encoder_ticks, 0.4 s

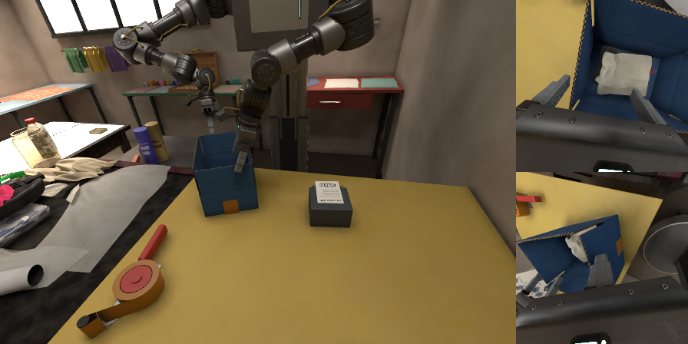R joints 61 55 -112 136 -31 -62 24, 349 -244 987, 43 18 -89, -82 -34 -46, 0. L joints 76 1 -106 74 -49 -11 93, 541 -74 986, 14 -34 -93, -92 -38 0, 110. Torso joints 944. Base. Camera 1167 187 1366, -80 -25 -54, -25 97 -8
2746,2673,770,3601,1698,1341,2316,0,2915,2056,843,2894,1494,1923,3101,110,944,0,0,2048

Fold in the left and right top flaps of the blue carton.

2725,2680,778,3590,1741,1346,2266,0,2909,2055,840,2891,1500,1920,3097,110,945,0,0,2048
